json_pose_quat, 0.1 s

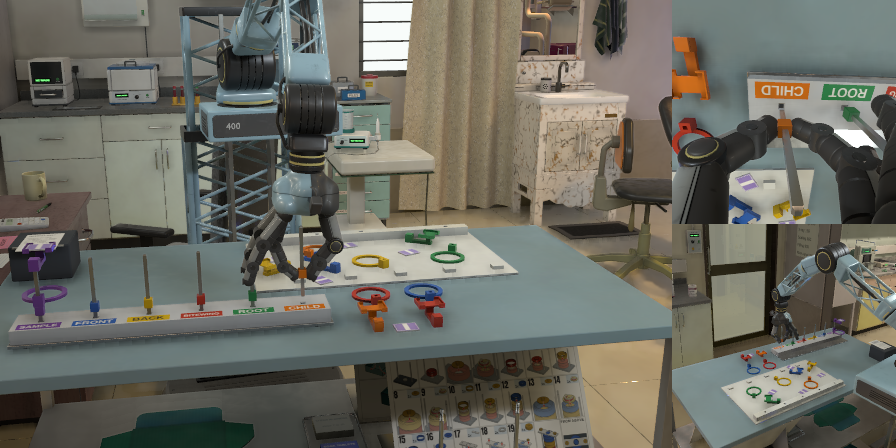R 871 -47 95, -1 -6 -100, -11 -99 6, 7, tips 0 -16 175, 30 94 176, 0 14 177, -30 94 176. Base. Camera 2092 -330 524, -93 26 -27, 27 96 -1
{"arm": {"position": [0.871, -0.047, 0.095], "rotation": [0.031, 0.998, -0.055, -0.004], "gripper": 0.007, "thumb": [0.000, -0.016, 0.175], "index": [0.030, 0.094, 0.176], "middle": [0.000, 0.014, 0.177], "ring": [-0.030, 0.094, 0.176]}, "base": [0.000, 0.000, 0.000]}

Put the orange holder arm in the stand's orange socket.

{"arm": {"position": [0.871, -0.046, 0.092], "rotation": [0.031, 0.997, -0.064, 0.000], "gripper": 0.000, "thumb": [0.000, 0.004, 0.165], "index": [0.030, 0.095, 0.176], "middle": [0.000, -0.017, 0.160]}}
